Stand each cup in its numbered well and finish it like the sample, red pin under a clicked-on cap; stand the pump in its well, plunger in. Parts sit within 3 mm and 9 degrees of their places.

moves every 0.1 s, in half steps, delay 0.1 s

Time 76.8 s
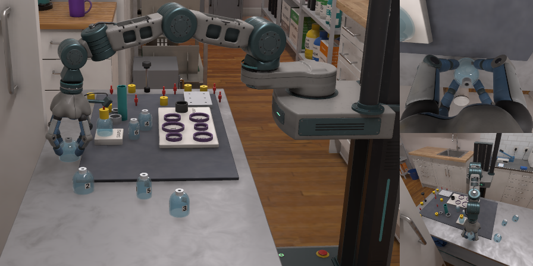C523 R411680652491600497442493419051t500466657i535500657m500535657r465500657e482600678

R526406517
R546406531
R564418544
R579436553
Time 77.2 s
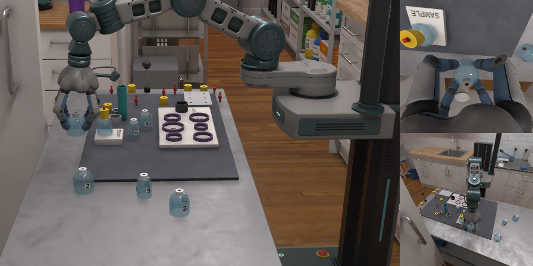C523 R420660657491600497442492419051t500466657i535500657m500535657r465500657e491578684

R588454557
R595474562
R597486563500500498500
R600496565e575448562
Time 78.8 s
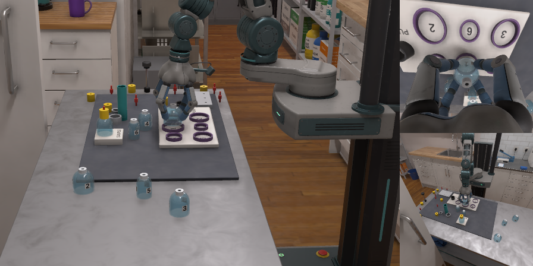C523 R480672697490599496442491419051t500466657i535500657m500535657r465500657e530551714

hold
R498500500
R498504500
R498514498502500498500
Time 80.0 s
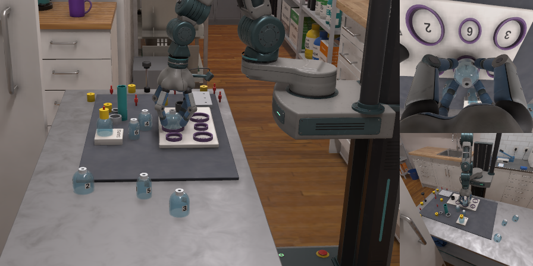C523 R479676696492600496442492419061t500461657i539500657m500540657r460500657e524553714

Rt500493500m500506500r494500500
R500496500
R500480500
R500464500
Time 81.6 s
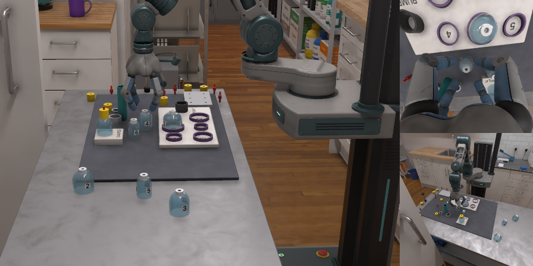C523 R457668706500600500427500432066t500457658i541500657m500542657r459500657e513557716

hold
R500516502
R500534502t500507500i494500500m500494500r507500500
R502548502t500513500i488500500m500488500r513500500
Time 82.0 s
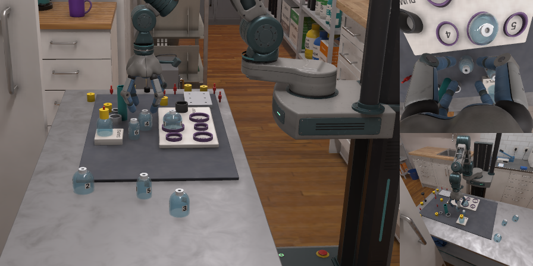C523 R458670706500600500427500432067t500457658i543500657m500543657r457500658e512558716

R502552500t500513500i488500500m500488500r513500500
R500544500t500513500i488500500m500488500r513500500
R500532500t500506500i495500500m500495500r506500500
R500516500t500501500i495500500m500495500r505500500
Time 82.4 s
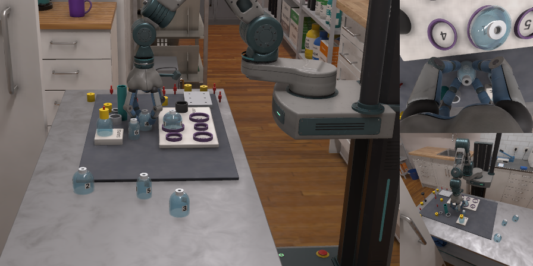C523 R458680706500600500427500432039t500472658i530500658m500530658r472500658e506562714

Rt500504498i495500498m500495498r505500498
Rt500509496i488500495m500488495r512500494
Rt500513494i483500492m500482492r518500491
Ri482500492m500482492r519500491
R500500500t500512495m500482492
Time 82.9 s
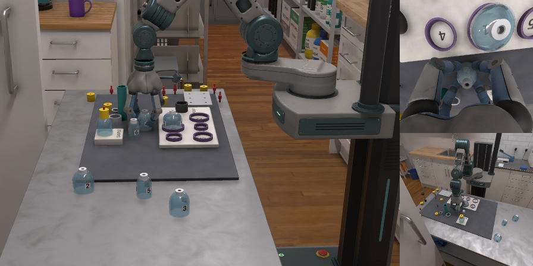C523 R458681706500600500427500432036t500474657i528500657m500529657r473500657e505562714

hold
R502488502500498500500
R505470503
R523454511500492500500
R548446524500484500500
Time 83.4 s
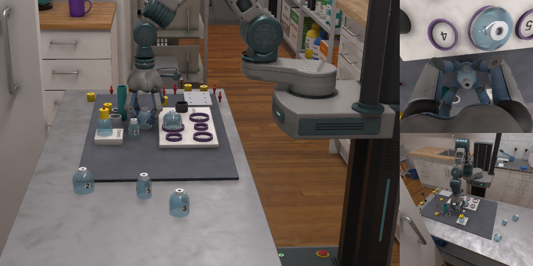C523 R458677706499600500428499431036t500474657i528500657m500529657r473500657e510559716

R571454536500480500500
R583470544500478500500
R571494538500480498500
R548516524500488498500
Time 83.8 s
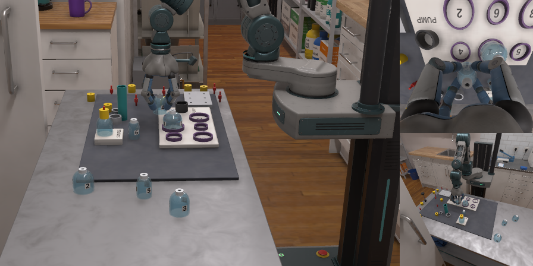C523 R473669714498600500438499421036t500474657i528500657m500529657r473500657e525553723

R523522511
R509514504500498498500
hold
hold
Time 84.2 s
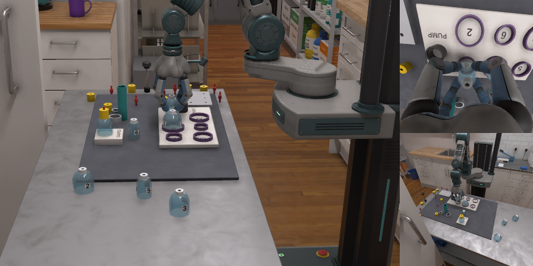C523 R478672716499600499442499419036t500474657i528500657m500529657r473500657e525553724

hold
R500508500
R500518502
R500522502
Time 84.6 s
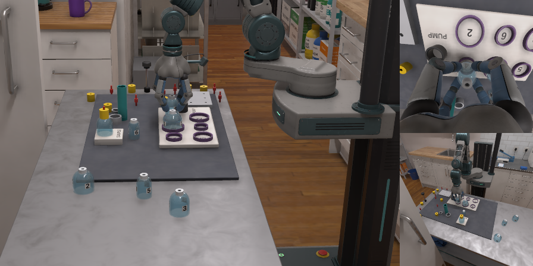C523 R478673716500600499442499419036t500474657i528500657m500529657r473500657e525553724

R500520500t500509496i486500494m500486494r514500494
R500512500t500503499i495500498m500495498r505500498
R500506500t500499500i501500500m500501500r499500500
Rt500497500i503500500m500503500r497500500
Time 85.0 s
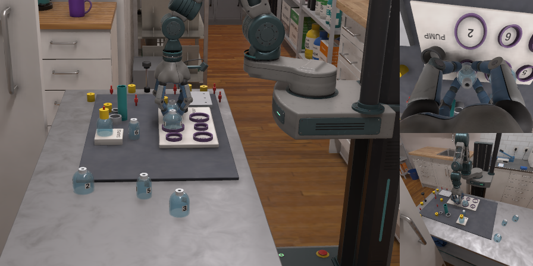C523 R478677717500600499442499419038t500473657i529500657m500529657r472500657e521554723

Rt500495500i505500500m500505500r495500500
Rt500489500i510500500m500510500r489500500
Rt500491500i508500500m500507500r491500500
Ri505500500m500504500r494500500
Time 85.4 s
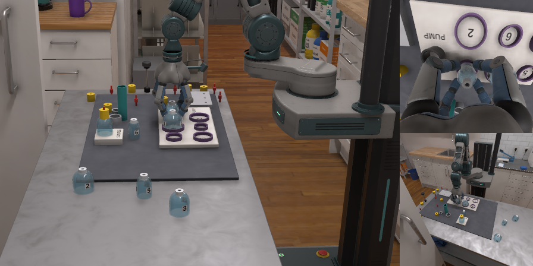C523 R478677717500600499442499419053t500465657i536500657m500536657r465500658e521554723

Ri501500500
R500488500
R500470500
R502450498
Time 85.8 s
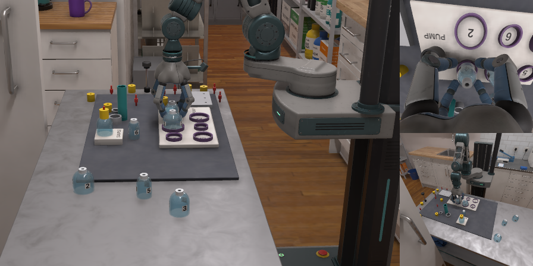C523 R478675717500600499442499419058t500461657i539500657m500539657r461500658e524553723

R501438494
R497438476500500500500
R493452446
R491470418t500498500i502500500m500502500r498500500
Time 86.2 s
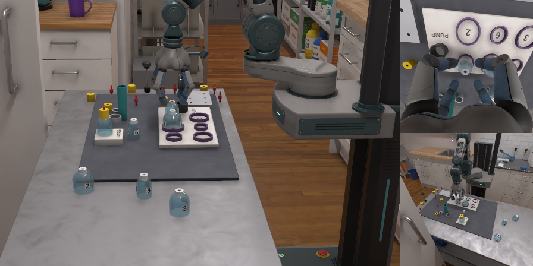C523 R478663713499600499441499419058t500461657i538500657m500539657r461500658e532551722

R490488398
R489498392r499500500
R489506390
R489508390
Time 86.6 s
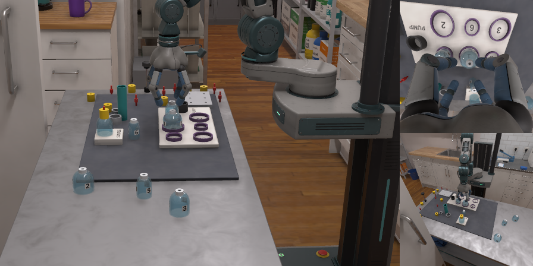C523 R475661692499600500441499419062t500459657i540500657m500540658r460500658e528551711

R489510390
R489508392
R489508392500500500500
R489508392
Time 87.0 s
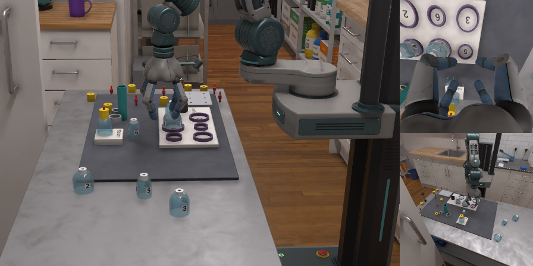C523 R473663669500600500441500419062t500459657i540500657m500540658r460500658e521554697

R489510390
R489510390
R489510390
R489508390
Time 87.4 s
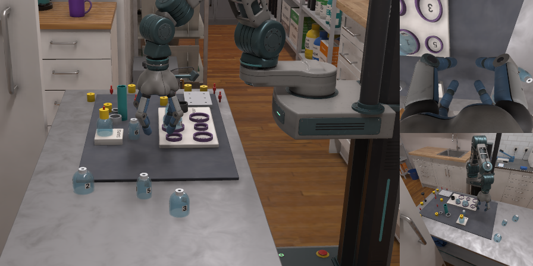C523 R471665646500600500441500419062t500459657i540500657m500540658r460500658e516559681

R489508392
R489508392
R487510392
R489510392
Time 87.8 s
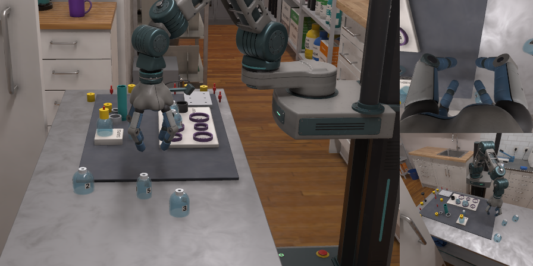C523 R469666623500600500441500419062t500459657i540500657m500540658r460500658e512566665

R490508394
R491512410
R492518434
R496516464
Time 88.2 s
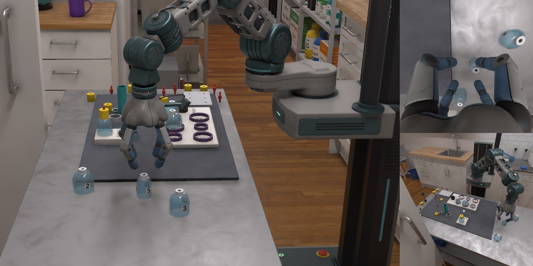C523 R467669603500600500441501419062t500459657i540500657m500540658r460500658e510576651

R499508486
R500500498
hold
R498500500500500500500
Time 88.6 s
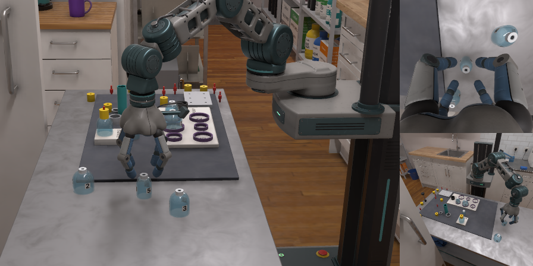C523 R466670600500600500441500419062t500459657i540500657m500540658r460500658e510577650

hold
R500500500
R500502502
R502516502
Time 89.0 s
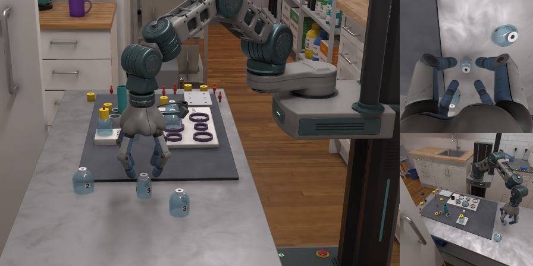C523 R466671600500600500441500419062t500459657i540500657m500540658r460500658e510578650

R502532502t500505500i494500500m500494500r506500500
R500548502t500511500i488500500m500488500r512500500
R500552500t500511500i488500500m500488500r512500500
R500546502t500512500i488500500m500488500r513500500
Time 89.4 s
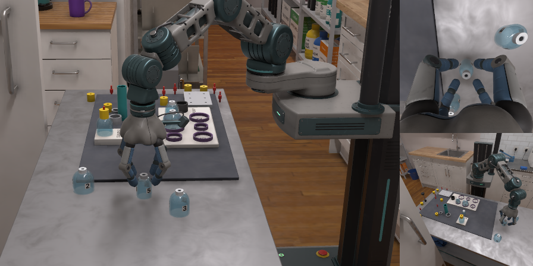C523 R467678600500600500441500419048t500466657i533500658m500533658r467500658e509580649

R500532500t500501500i498500499m500498499r503500499
R500516500t500505498i492500497m500492497r508500497
Rt500508496i486500494m500486494r513500494
Rt500512495i482500492m500482492r518500492
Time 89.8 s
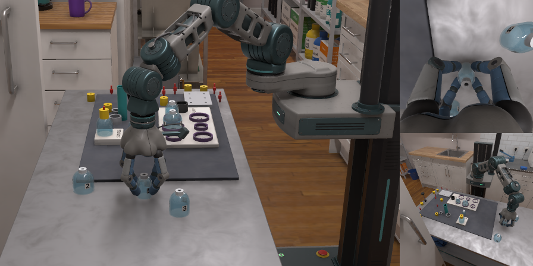C523 R466684600500600500441500419033t500474656i526500656m500525656r474500657e508583647

Rt500510496m500484493
hold
hold
R502484510
R503468522
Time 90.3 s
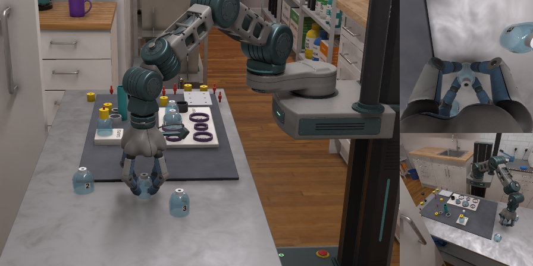C523 R467683600500600500441500419032t500474656i526500656m500525656r475500657e508582648

R509466553
R516474585e508448568
R521480606
R521484616
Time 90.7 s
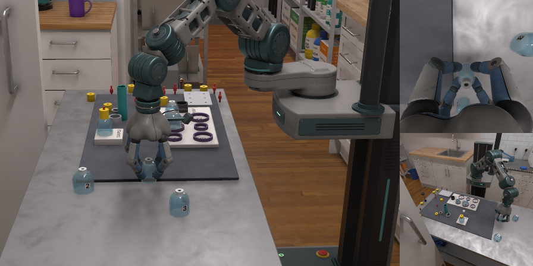C523 R469678613499600500441499419032t500474656i526500656m500525656r475500657e510575656

R523486616
R522488614
R523488616
R523486616
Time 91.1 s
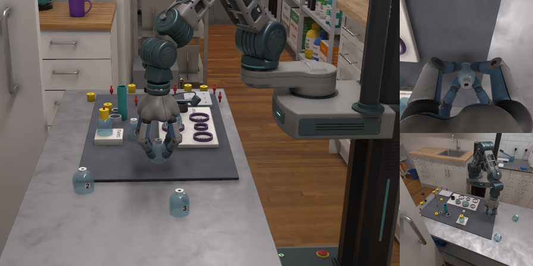C523 R474675640499600499441499419032t500474656i526500656m500525656r475500657e514562677

R522486614
R520486614
R522488612
R521490606
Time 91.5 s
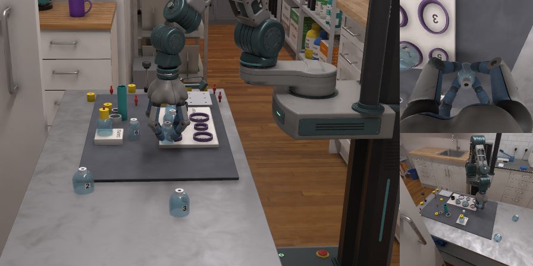C523 R479672664499600499441499419032t500474656i526500656m500525656r475500657e520555694

R516498583
R510508555
R505508525
R502504508
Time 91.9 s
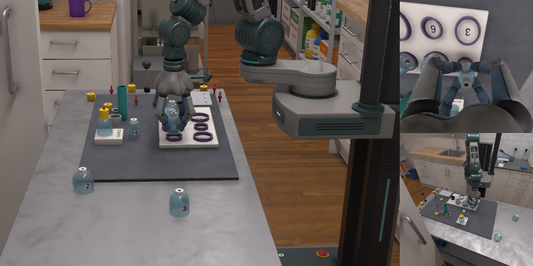C523 R481672677500600500441500419032t500474656i526500656m500525656r475500657e523554702

hold
hold
hold
R500508500
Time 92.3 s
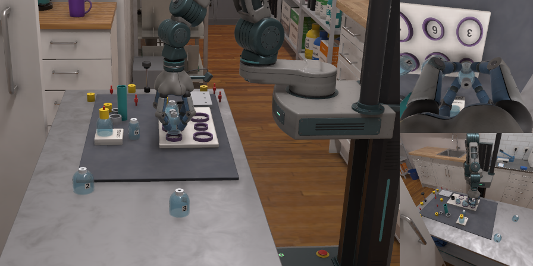C523 R481672677500600500441500419032t500474656i526500656m500525656r475500657e522554702

R500518498
R500522498
R500518500t500507498i487500495m500488495r513500495
R500512502t500502499i496500498m500496498r504500498
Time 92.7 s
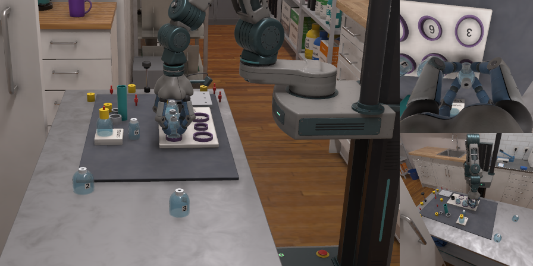C523 R481676677500600500441500419032t500474656i526500656m500525656r475500657e520555700

R498506500t500499500i501500500m500501500r499500500
Rt500497500i503500500m500503500r497500500
R500500500t500495500i505500500m500505500r495500500
Rt500491500i508500500m500509500r491500500
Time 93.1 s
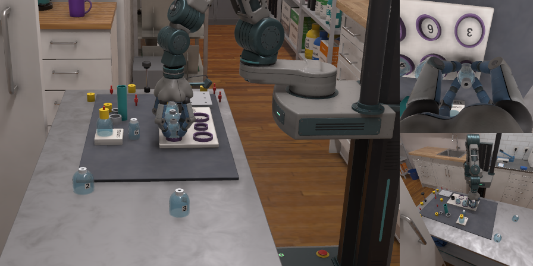C523 R481677677500600500441500419037t500472657i528500657m500527657r473500657e519555700

Rt500494501m500508501
Rt500496501i505500501
R500490500
R500470500
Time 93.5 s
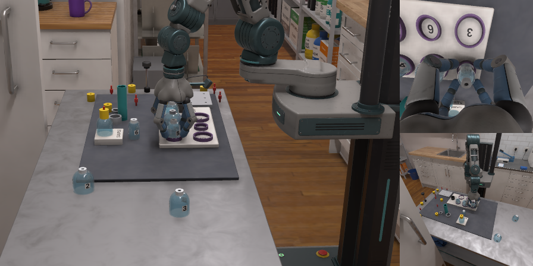C523 R481677677500600500441500419052t500464657i535500657m500535657r465500657e519555700

R500448498
R501434494
R502438473
R506454441500500500500
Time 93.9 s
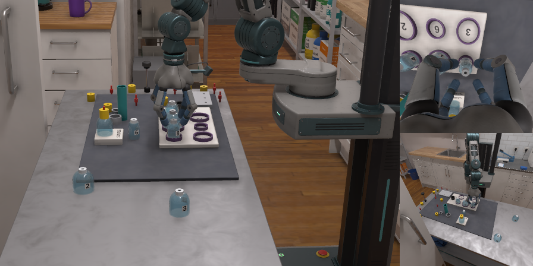C523 R481666676499600500441499419052t500464657i536500658m500536657r464500657e525552704

R508474412t500490500i510500500m500510500r490500501
R508490396
R509502390i508500500
R509508388
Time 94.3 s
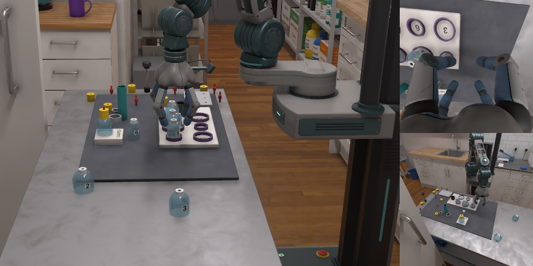C523 R483661654499600500441500419070t500455658i545500658m500544657r456500658e526553693

R509510388
R509510388
R509510388
R509512388
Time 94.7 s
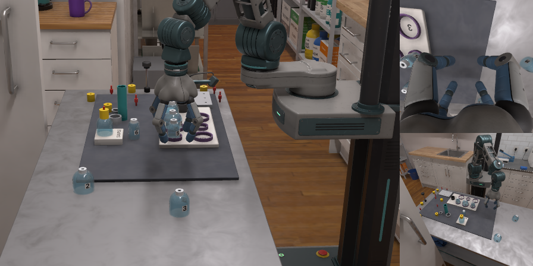C523 R485663631500600500441500419072t500454657i545500658m500545657r455500658e523557676

R509512388
R509510388
R509510388
R509510388
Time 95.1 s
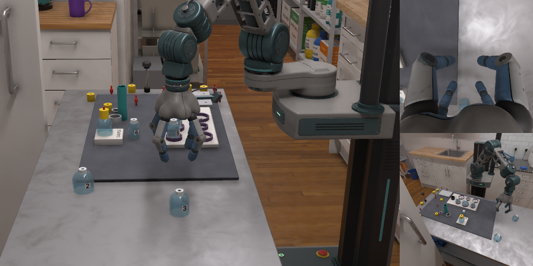C523 R487666607500600501441500419072t500454657i545500658m500545657r455500658e522564658

R509510390
R510510392
R507514409
R506518433
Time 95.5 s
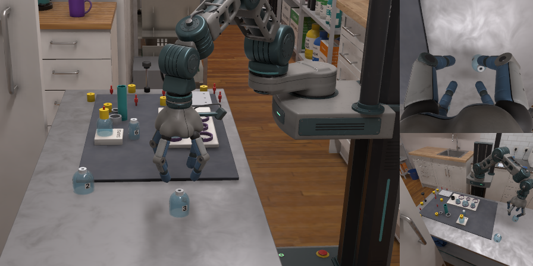C523 R489668585500600501441500419072t500454657i545500658m500545657r455500658e522574642

R502516461498500500500
R501508484
hold
hold
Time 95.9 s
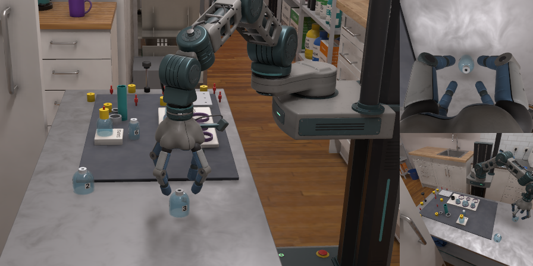C523 R489670579500600500441500419072t500454657i545500658m500545657r455500658e522578638

hold
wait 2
R498500502
hold
hold
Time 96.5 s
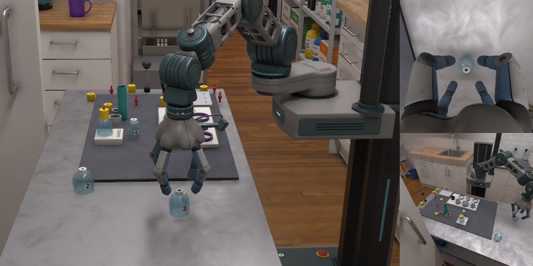C523 R489670580500600500441500419072t500454657i545500658m500545657r455500658e522578638

hold
R500516500
R500534500t500506500i494500500m500494500r507500500
R500550500t500512500i487500500m500488500r513500500
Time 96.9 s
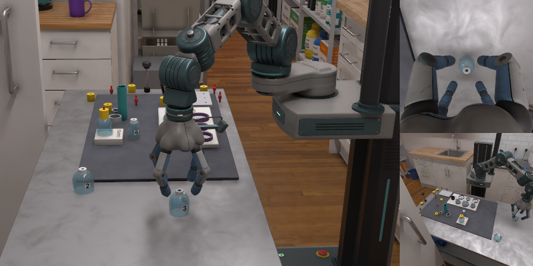C523 R489674580500600500441500419070t500455658i545500658m500545657r456500658e521579637

R500554500t500512500m500488500r513500500
R500546500t500512500i487500500m500488500r513500500
R500532500t500505500i494500500m500495500r506500500
R500516500t500505500i494500500m500495500r505500500
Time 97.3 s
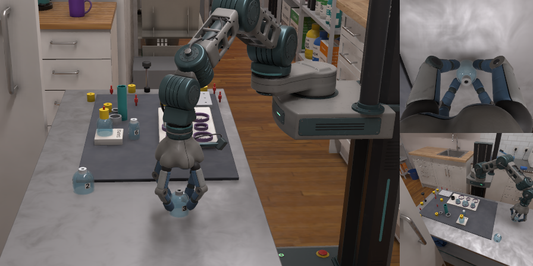C523 R489683580500600500441500419044t500469658i532500658m500532658r469500658e520583635

Rt500503499i495500498m500496499r506500498
Rt500507497i488500495m500489496r513500495
Rt500512495i481500492m500482493r520500492
Rt500512495i480500492m500481492r520500491
Ri481500492r520500491
hold
R501492504
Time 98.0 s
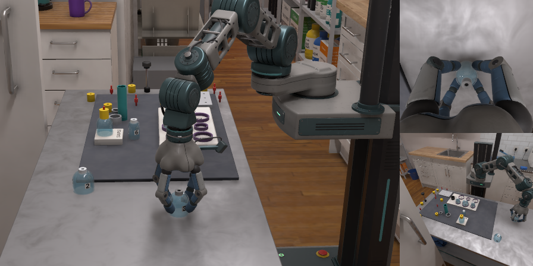C523 R489684580500600500441500419041t500470657i530500658m500530657r470500658e520584635

R503478512
R505468534
R508470568
R512478594
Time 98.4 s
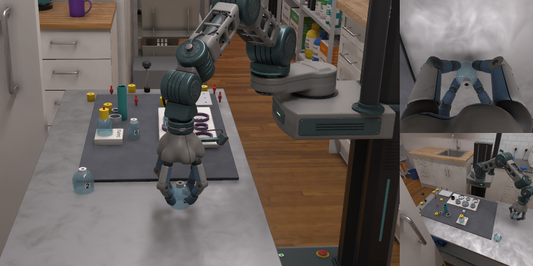C523 R490679584500600500441499419041t500470657i530500658m500530657r470500658e521580638

R515486607
R516490611
R516490613e504456585
R516488615
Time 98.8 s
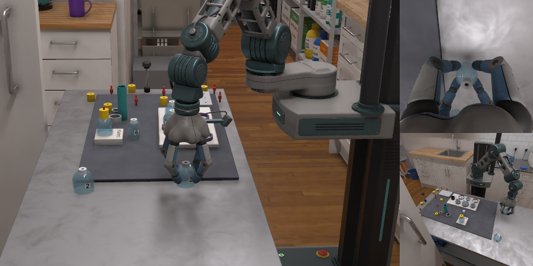C523 R493676610499600499441499419041t500470657i530500658m500530657r470500658e522565658

R514488616
R516490611
R516490611
R516490613
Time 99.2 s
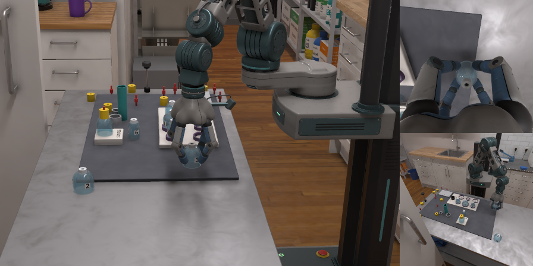C523 R496674634499600499441499419041t500470657i530500658m500530657r470500658e525557676

R514490614
R514490614
R516490613
R516490611e522488595
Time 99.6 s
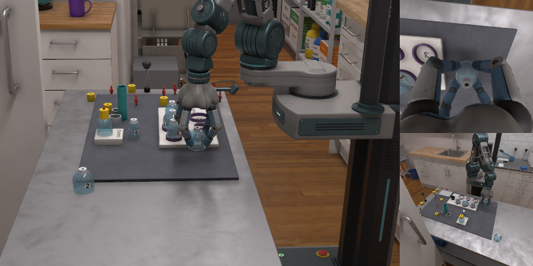C523 R499672658499600499441499419041t500470657i530500658m500530657r470500658e530552694

R515490607e521494600
R512496594e518496582
R510506567e509500551
R504510536e502502526
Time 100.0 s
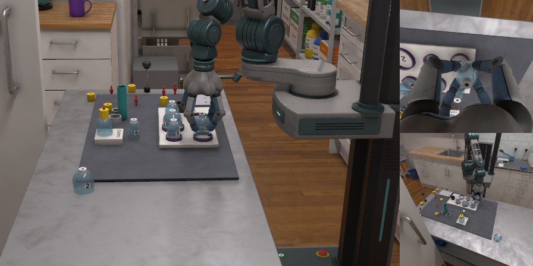C523 R502672677499600499441499419041t500470657i530500658m500530657r470500658e534551711

R501506516
hold
hold
hold
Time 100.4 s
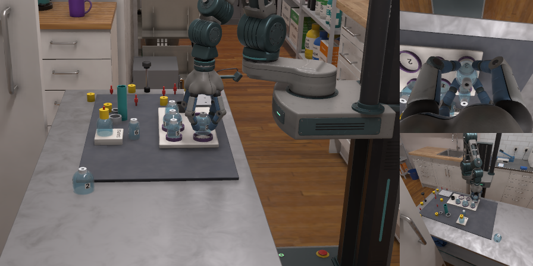C523 R502672679500600500441500419041t500470657i530500658m500530657r470500658e534551712

R500508500
R500518498
R500522498
R500520500t500508497i485500494m500486495r515500494
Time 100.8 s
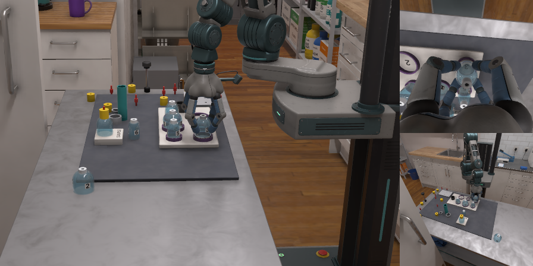C523 R502675678500600500441500419041t500470657i530500658m500530657r470500658e531552710

R500512500t500503499i495500498m500495498r505500498e494508499
R500506500t500499500i501500500m500501500r499500500e497508505
Rt500497500i503500500m500503500r497500500
R500500500t500495500i505500500m500505500r495500500
